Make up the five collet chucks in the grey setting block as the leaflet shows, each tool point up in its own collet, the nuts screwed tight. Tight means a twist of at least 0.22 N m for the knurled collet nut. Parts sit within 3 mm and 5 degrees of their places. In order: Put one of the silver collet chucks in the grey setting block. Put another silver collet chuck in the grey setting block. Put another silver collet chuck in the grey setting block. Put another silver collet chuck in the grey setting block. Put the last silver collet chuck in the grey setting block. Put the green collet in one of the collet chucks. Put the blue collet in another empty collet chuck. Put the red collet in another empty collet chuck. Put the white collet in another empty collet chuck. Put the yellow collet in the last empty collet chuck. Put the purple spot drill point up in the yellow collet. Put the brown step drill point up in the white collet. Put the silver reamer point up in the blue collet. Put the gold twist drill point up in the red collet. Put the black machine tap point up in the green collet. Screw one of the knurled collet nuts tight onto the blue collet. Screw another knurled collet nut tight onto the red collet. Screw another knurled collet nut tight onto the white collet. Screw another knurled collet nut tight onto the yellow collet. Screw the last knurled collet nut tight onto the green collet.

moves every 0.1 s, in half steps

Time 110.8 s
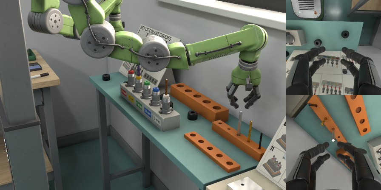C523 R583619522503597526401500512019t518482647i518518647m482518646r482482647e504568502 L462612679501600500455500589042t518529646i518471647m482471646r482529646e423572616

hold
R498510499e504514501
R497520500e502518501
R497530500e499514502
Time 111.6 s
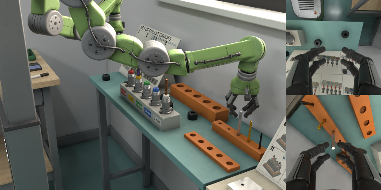C523 R583628523503597526401500512019t518482647i518518647m482518646r482482647e504572503 L462612679501600500455500589042t518529646i518471647m482471646r482529646e423572616

hold
hold
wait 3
R496496499
hold
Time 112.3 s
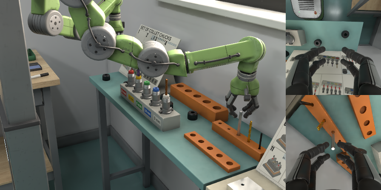C523 R583628523503597526401500512019t518482647i518518647m482518646r482482647e504573503 L462612679501600500455500589042t518529646i518471647m482471646r482529646e423572616

hold
R498500499
hold
Rt500506500i500494500m500496501r500506500
hold
Rt500506500i500494500m500495501r500506500
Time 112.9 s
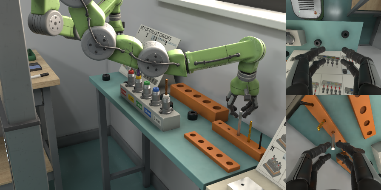C523 R583628523503597526401500512010t518487647i518513647m482515647r482487647e504573503 L462612679501600500455500589042t518529646i518471647m482471646r482529646e423572616

Rt500506500i500494500m500494500r500506500
Rt500506500i500494500m500493500r500506500
Rt500500499i500499499m500493499r500506499
Rm500493500r500505500
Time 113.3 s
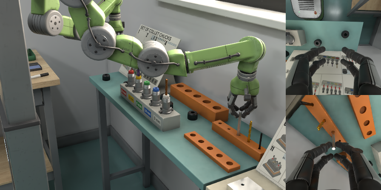C523 R583628523503597526401500512007t518489647i518512648m482508647r482493647e504573503 L462612679501600500455500589042t518529646i518471647m482471646r482529646e423572616

Rt500506498i500492497m500496498r500504498
Rt500511497i500487496m500492496r500508496
Rt500514496i500483494m500488493r500513493
Rt500512495i500483493
Ri500482492
hold
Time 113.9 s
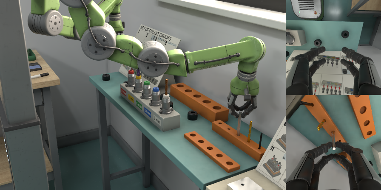C523 R583628523503597526401500512004t518491647i518512648m482506646r482495646e504573503 L462612679501600500455500589042t518529646i518471647m482471646r482529646e423572616

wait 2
R498490499
R498476499
R497450500
R496420499
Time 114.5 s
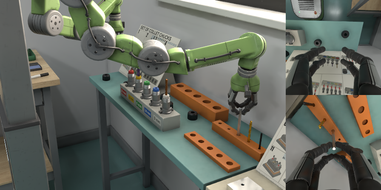C523 R583623523503597526401500512004t518491647i518512648m482506646r482495646e504571503 L462612679501600500455500589042t518529646i518471647m482471646r482529646e423572616

R487410507
R470420522
R445442543
R423460562
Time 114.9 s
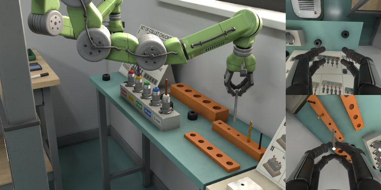C523 R577607527504597526401501513004t518491647i518512648m482506646r482495646e500568504 L462612679501600500455500589042t518529646i518471647m482471646r482529646e423572616

R409472573
R405476578
R405476578
R405476575
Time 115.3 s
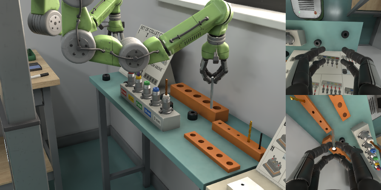C523 R558602543504597525401501513004t518491647i518512648m482506646r482495646e486571509 L462612679501600500455500589042t518529646i518471647m482471646r482529646e423572616

R405476575
R406476576e446496513
R406476576
R405476575
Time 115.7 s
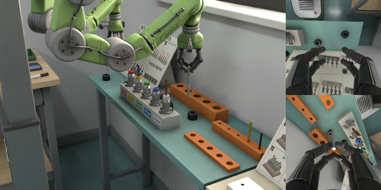C523 R538597559504597525401501513004t518491647i518512648m482506646r482495646e474571512 L462612679501600500455500589042t518529646i518471647m482471646r482529646e423572616

R405478575
R405476575
R411480570
R423484562
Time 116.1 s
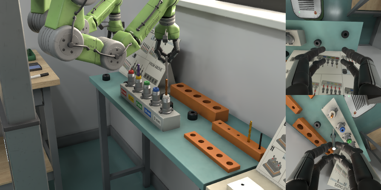C523 R519592575504597525401501513004t518491647i518512648m482506646r482495646e467572515 L462612679501600500455500589042t518529646i518471647m482471646r482529646e423572616

R442496544
R467510522
R487516507
hold
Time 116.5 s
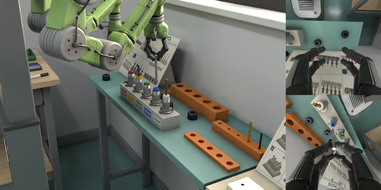C523 R511594582504597525401500512004t518491647i518512648m482506646r482495646e465574517 L462612679501600500455500589042t518529646i518471647m482471646r482529646e423572616

hold
hold
hold
hold
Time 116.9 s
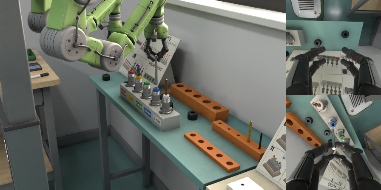C523 R511594582503597525401500512004t518491647i518512648m482506646r482495646e465574517 L462612679501600500455500589042t518529646i518471647m482471646r482529646e423572616

hold
R498500496
hold
hold
